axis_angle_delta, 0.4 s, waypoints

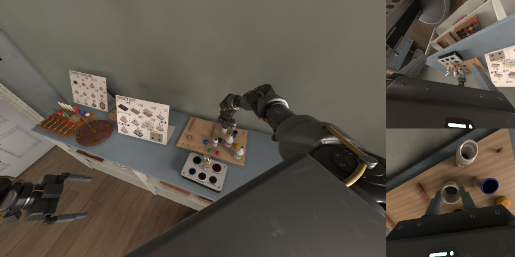R 584 -536 70, 11 -19 -97, -86 -51 0, 42. L 389 249 319, -7 -57 -82, 99 -13 0, 110. Base. Camera 119 -35 815, 58 -29 -76, -45 -89 0

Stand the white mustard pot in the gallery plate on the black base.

right position: -0.1 0.3 2.3; rotation: 0.43 0.67 0.60 0.7; gripper: 3.3
left position: 0.0 -0.1 0.0; rotation: 0.10 -0.22 -0.97 0.3
base: 0.0 0.0 0.0
